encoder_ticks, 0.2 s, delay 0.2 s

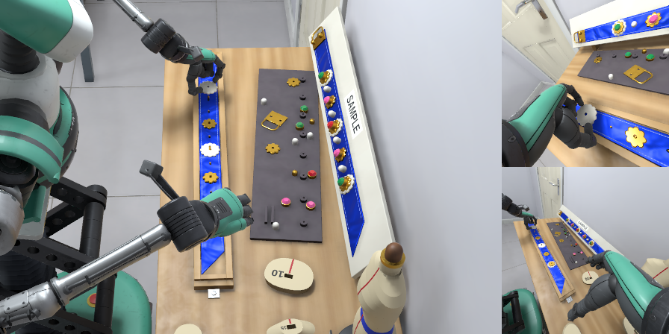R joints 75 97 -53 123 128 -61 -6, 391 -242 278, -21 37 -91, 80 60 6, 96, tips 15 -12 123, 21 106 124, 4 106 125, -13 107 122, -28 104 102. L joints 60 100 -80 136 30 -60 110, 399 379 55, 13 -13 -98, -70 -71 0, 24, tips 16 -20 107, 16 -73 108, 6 -45 63, -10 -43 56, -22 -41 51. Torso joints 204. Base. Camera 394 -1116 1305, 6 70 -71, 100 -6 2
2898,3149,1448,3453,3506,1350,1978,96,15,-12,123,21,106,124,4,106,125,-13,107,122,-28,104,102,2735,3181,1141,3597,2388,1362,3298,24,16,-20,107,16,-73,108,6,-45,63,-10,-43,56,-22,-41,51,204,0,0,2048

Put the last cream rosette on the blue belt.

2898,3149,1448,3453,3506,1350,1978,96,15,-12,123,21,106,124,4,106,125,-13,107,122,-28,104,102,2711,3151,1118,3572,2335,1372,3334,9,17,-31,104,18,-62,104,6,-45,63,-10,-43,56,-22,-41,52,204,0,0,2048
